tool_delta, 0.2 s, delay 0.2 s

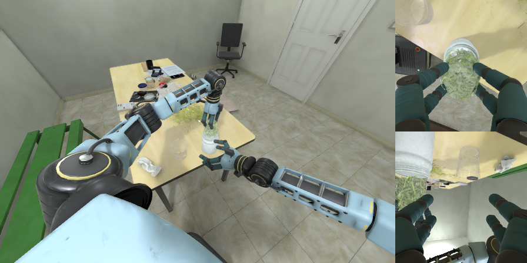R 57 474 331, -66 41 63, -66 9 -75, 80, tips 19 -48 131, 19 48 131, -19 48 131, -19 -48 131. L 66 463 506, -1 100 0, 47 0 88, 33, tips 19 24 131, 19 -25 131, -19 -27 132, -19 26 132. Camera 682, 0 72 69, 100 0 0

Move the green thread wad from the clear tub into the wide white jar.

R500500500500500500501t500500500i500500500m500500500r500500500 L499501559500500500485t500498500i500503499m500505499r500495499
